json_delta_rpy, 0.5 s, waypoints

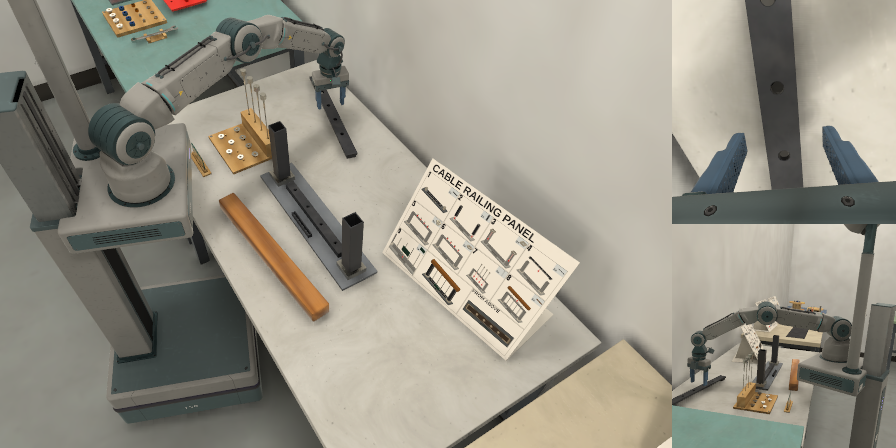R 615 419 59, 0 0 -100, -99 -12 0, 68. Base. Camera 368 -1032 1220, 11 62 -77, 98 -18 0

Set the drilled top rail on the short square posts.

{"arm": {"position": {"x": 2.6, "y": -3.1, "z": -32.8}, "grip": 0.44}}
